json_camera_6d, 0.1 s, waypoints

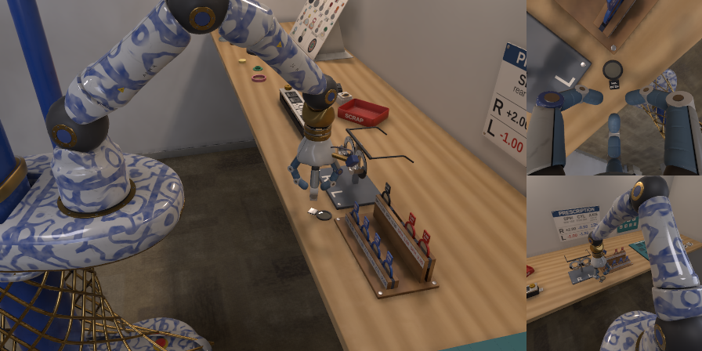R 120 39 1074, 1 85 53, -92 21 -33, 35, tips 0 -26 132, 22 13 132, -22 13 133. Camera 680, -2 -84 -55
{"arm": {"position": [0.120, 0.039, 1.074], "rotation": [0.392, 0.480, -0.785, -0.920, 0.213, -0.329], "gripper": 0.035, "thumb": [0.000, -0.026, 0.132], "index": [0.022, 0.013, 0.132], "middle": [-0.022, 0.013, 0.133]}}

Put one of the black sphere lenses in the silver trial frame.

{"arm": {"position": [0.121, 0.043, 1.078], "rotation": [0.448, 0.472, -0.759, -0.894, 0.257, -0.367], "gripper": 0.035, "thumb": [0.000, -0.025, 0.132], "index": [0.022, 0.013, 0.132], "middle": [-0.022, 0.013, 0.133]}}
